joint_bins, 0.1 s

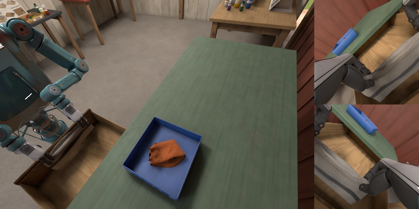R joints 42 38 -78 126 5 -88 80, 385 -117 793, 0 0 -100, 100 0 0, 7, tips 16 32 124, 19 53 126, 4 55 125. L joints 23 25 -56 123 -5 -90 59, 387 91 793, -1 0 -100, -100 1 1, 5, tips 16 -31 124, 23 -51 126, 5 -51 127. Torso joints 297. Base. Camera 1004 -37 1437, -38 51 -77, 87 48 -10

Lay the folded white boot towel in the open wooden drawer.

127 126 127 118 127 136 128 0 128 128 128 128 128 128 128 128 128 130 128 126 118 128 137 131 0 128 128 128 128 128 128 128 128 128 128 128 128 128
